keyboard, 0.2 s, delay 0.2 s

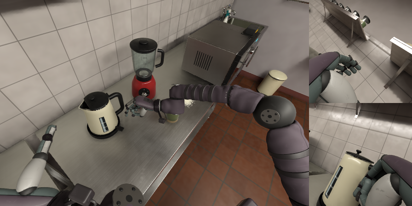R -107 594 455, -70 71 -7, -69 -66 30, 0, tips 22 47 89, 16 42 141, 7 35 80, -9 32 70, -22 32 63. L -258 262 134, -50 -9 86, 83 25 51, 114, tips 15 24 137, 21 -109 141, 4 -109 141, -13 -110 136, -28 -111 118. Camera 733, 4 74 67, 100 -5 0

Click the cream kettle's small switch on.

R> a7 f26 s5 i3 q1 l1
